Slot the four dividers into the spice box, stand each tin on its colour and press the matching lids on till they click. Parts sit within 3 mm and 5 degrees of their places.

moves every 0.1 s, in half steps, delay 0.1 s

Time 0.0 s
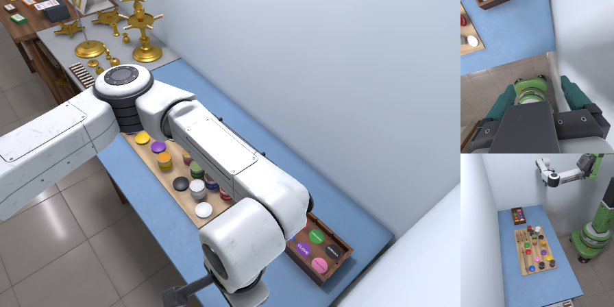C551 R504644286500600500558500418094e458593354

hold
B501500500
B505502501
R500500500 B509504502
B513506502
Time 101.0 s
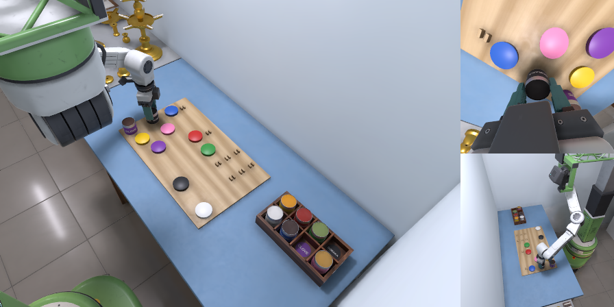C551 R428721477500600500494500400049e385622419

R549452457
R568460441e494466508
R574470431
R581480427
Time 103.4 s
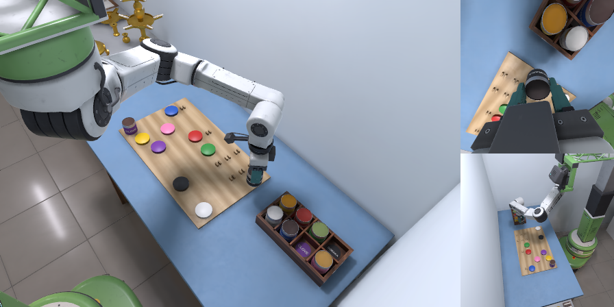C551 R527702389500600500493500400049e454627431

R583490426e598506460
R583488426e596502455
R583488426e595500449
R581490427e591498443
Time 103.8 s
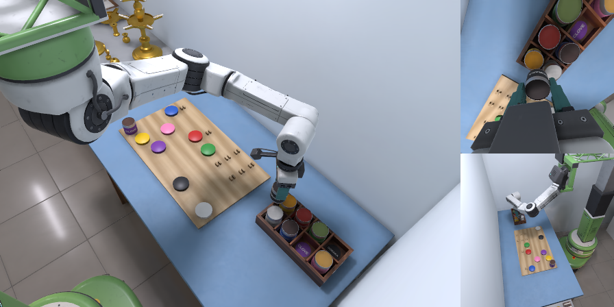C551 R544700374499600500493500400049e475628422

R581490427e588494440
R583488426e584492434
R583490426e581490427
R583494426e578490419
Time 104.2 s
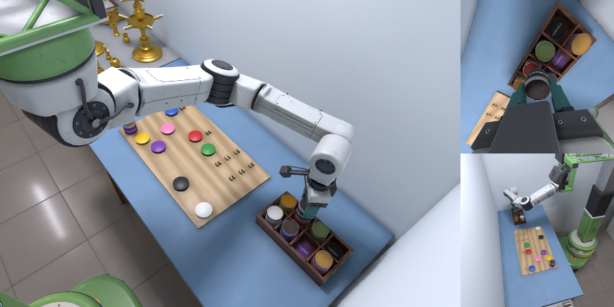C551 R562698358499600500493500400049e494627409

R582500428e571490414
R575510434e563494413
R564520444e550498417
R543528465
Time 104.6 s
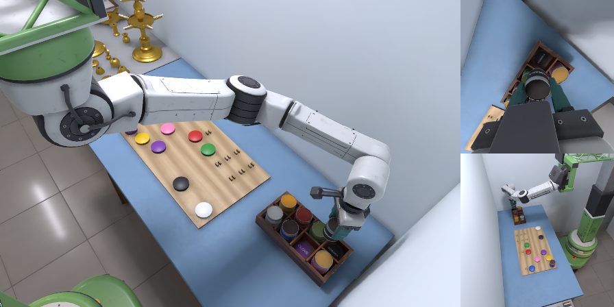C551 R578699343499600500493500400049e510625391

R521526483
R506516496
hold
hold
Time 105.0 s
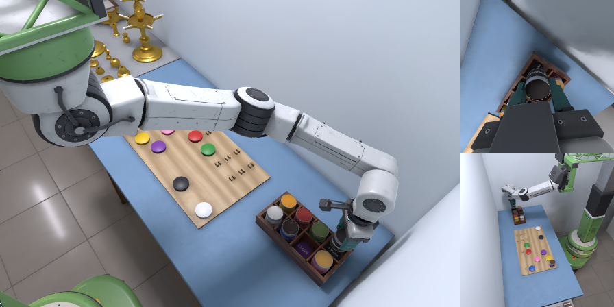C551 R583703340500600500493500400049e514627382

R499500502
hold
R499508502
R499522502
R500536500
R500542500
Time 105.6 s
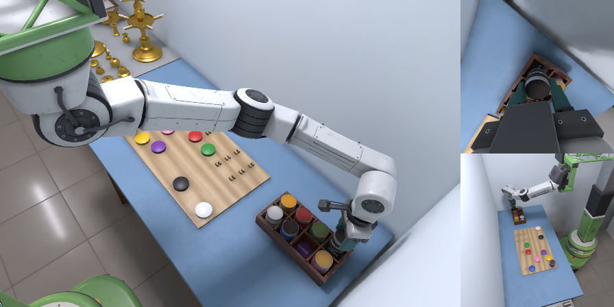C551 R583705340500600500493500400049e514628382

R498544499
R498546499
R500538500
R500522500
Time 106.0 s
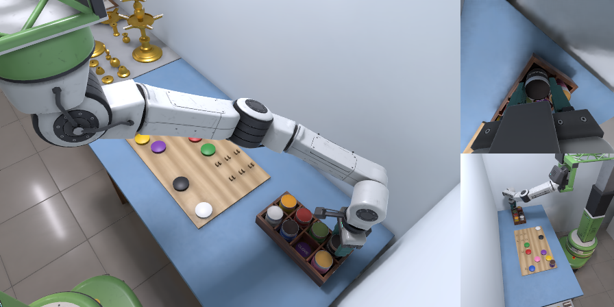C551 R582715340500600500493500400049e513632378

R500508500500500500515
hold
hold
hold
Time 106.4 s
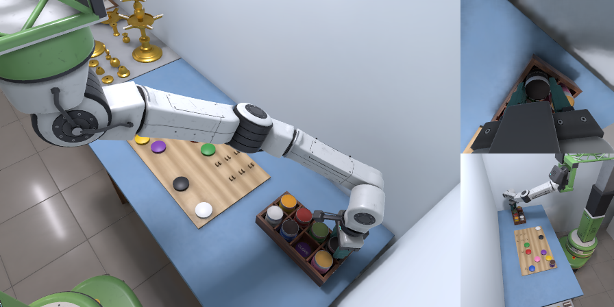C551 R582719340500600500493500400049e513634376

hold
R500500500
hold
hold
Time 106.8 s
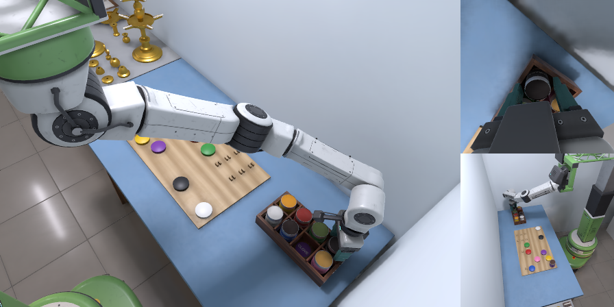C551 R583719340500600500493500400064e513633376

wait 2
R500484500
R497466501
R487440509e497474545
R471426519e486470567
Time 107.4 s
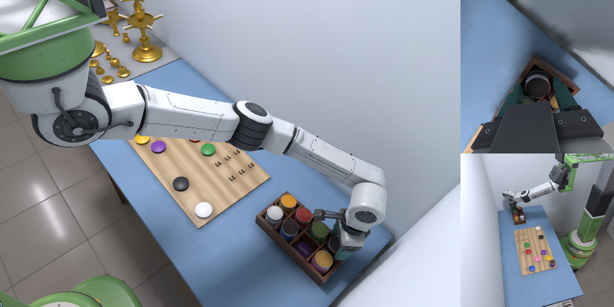C551 R582715340500600500493500400064e513632378

R446438539e464482587
R422464554e444498595
R408488565e428508597
R404500568e421512589
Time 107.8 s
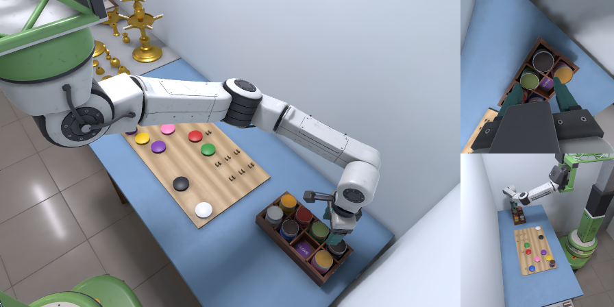C551 R572704347500600500493500400064e506629395

R402506567e416512580
R402508567e412510574
R403508565e409508567
R404508568e405504561
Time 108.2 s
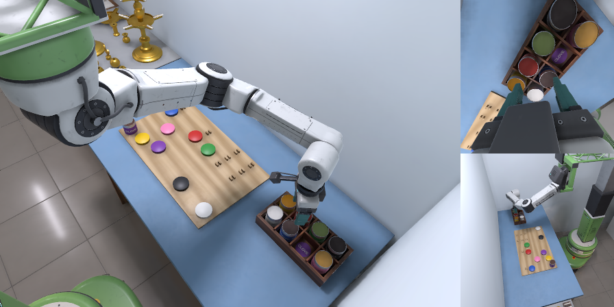C551 R552704362500600500493500400064e488631413

R404506568e400500557
R403506565e398496552
R403506565e395492545
R405506566e394488538
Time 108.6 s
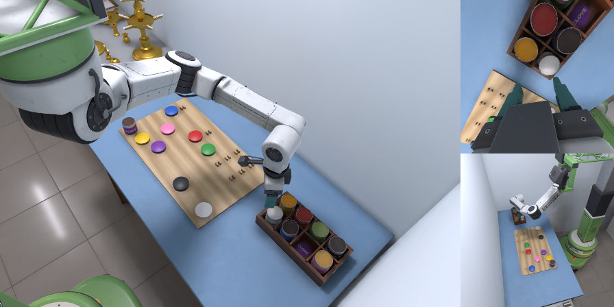C551 R532706376500600500493500400064e467631425

R407506567e392482533
R407506567e391480526
R407506567e389476521
R405506566e390472512
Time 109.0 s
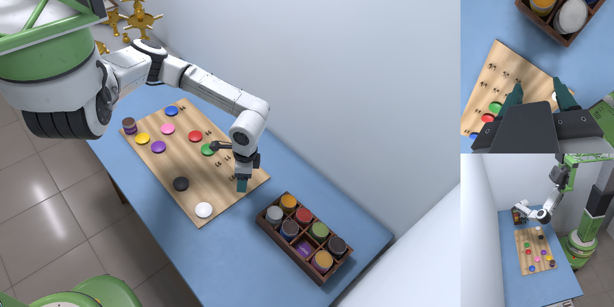C551 R512707390500600500493500400064e443628432

R405506566e391468506
R406504564e390466499
R406506564e395464493
R405506566e400462486
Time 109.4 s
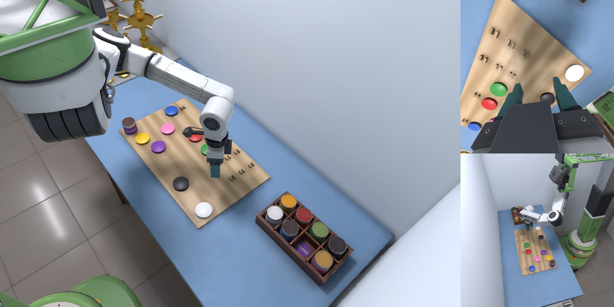C551 R492708404500600500493500400064e419621433

R407506567e405462482
R407504567e410464475
R407506567e418464472
R407506567e423462470
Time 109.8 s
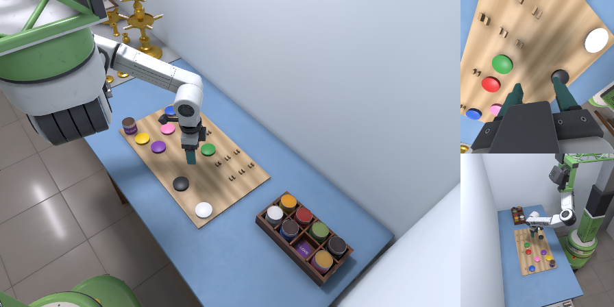C551 R472710418500600500493500400064e399613429

R405506566
R405504566
R407504567
R408506565
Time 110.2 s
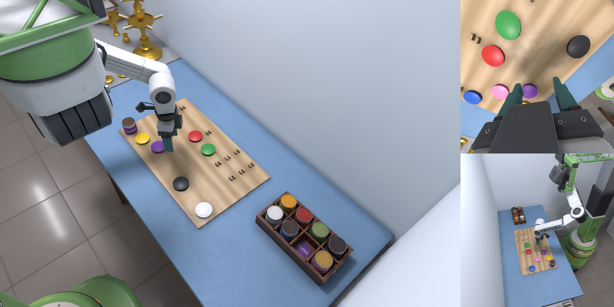C551 R452711432500600500493500400064e383606422

R406506564
R405506566e462490469
R407506567e467494471
R408506565e473500474
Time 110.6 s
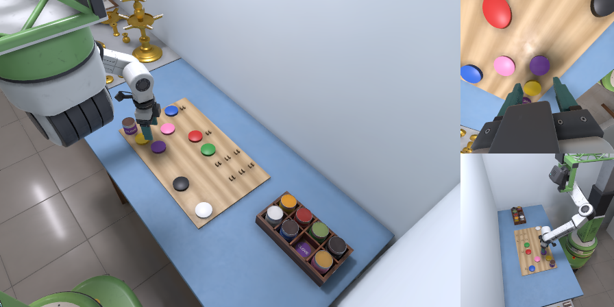C551 R431712446500600500493500400064e373604415

R411506562e478508476
R420504557e484510482
R440502543e492510489
R464502525
